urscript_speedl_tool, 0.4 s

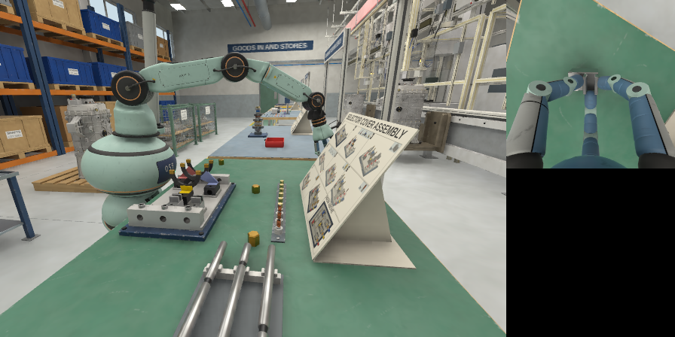R 332 263 1015, 33 94 -1, -21 6 -98, 18, tips 0 -19 146, 14 10 146, -12 7 144. Base. Camera 1120, 0 29 96, 100 2 0

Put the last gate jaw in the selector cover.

speedl(in_tool([-0.131, 0.053, -0.086, 0.02, 0.00, -0.04]), a=5)
rq_move(252)
set_thumb([0.000, 0.008, -0.004])
set_index([-0.007, -0.007, -0.006])
set_middle([0.005, -0.003, -0.002])
set_base([0.000, 0.000, 0.000])
